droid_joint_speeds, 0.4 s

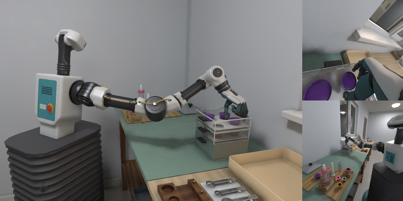R joints 55 72 57 21 -93 46, 339 -820 182, 1 0 -100, 1 -100 0, 41, tips 15 8 125, 15 85 125, 6 44 73, -10 41 62, -22 39 56. Torso joints 199. Base. Camera -707 -992 521, 83 50 -25, 51 -86 -1

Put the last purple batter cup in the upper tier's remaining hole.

[0.69, -0.23, -0.08, -0.46, -0.07, -0.64, 0.56, 0.000, 0.000, 0.000, 0.000, 0.000, 0.000, 0.000, 0.000, 0.003, 0.000, 0.000, 0.006, -0.002, -0.001, 0.006, 0.000, 0.000, 0.000, 0.000]
